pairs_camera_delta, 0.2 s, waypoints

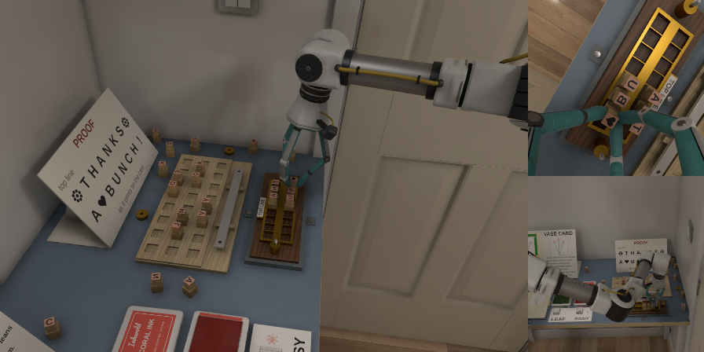R 58 9 975, -19 80 56, -98 -21 -4, 9, tips 0 -19 199, 5 4 199, -6 4 199. Base. Camera 691, 5 -77 -64

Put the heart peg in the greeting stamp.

position x=+0 y=+3 z=+3 rotation rx=-0.4 ry=-0.2 rz=-0.2 grip=-9 thumb thumb_x=+0 thumb_y=+13 thumb_z=-4 index index_x=-6 index_y=-9 index_z=-4 middle middle_x=+5 middle_y=-8 middle_z=-3 | base forward=+0 left=+0 turn_left=+0.0
